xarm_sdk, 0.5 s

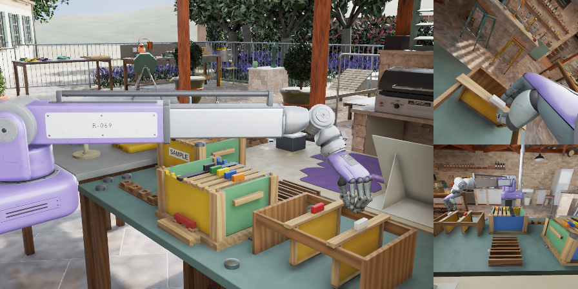R 673 -530 975, -1 0 -100, 0 -100 0, 22, tips 15 29 122, 21 66 123, 4 66 123, -12 66 119, -27 68 108. Base. Camera -246 -1086 1398, 62 74 -25, 76 -65 0
arm.set_servo_cartesian([673.1, -529.6, 975.4, 179.9, 0.5, -0.3])
arm.set_gripper_position(205)
arm.move_thumb(15.0, 28.7, 122.0)
arm.move_index(20.6, 65.9, 122.6)
arm.move_middle(4.1, 66.3, 122.7)
arm.move_ring(-12.5, 66.4, 119.5)
arm.move_little(-27.2, 68.2, 107.6)
base.move(0.0, 0.0, 0.0)

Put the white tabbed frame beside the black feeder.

arm.set_servo_cartesian([675.6, -552.2, 972.5, 179.9, 0.1, -0.2])
arm.set_gripper_position(208)
arm.move_thumb(14.8, 28.8, 121.5)
arm.move_middle(4.0, 66.8, 122.8)
arm.move_little(-27.1, 68.2, 107.6)
base.move(0.1, 0.1, 0.0)
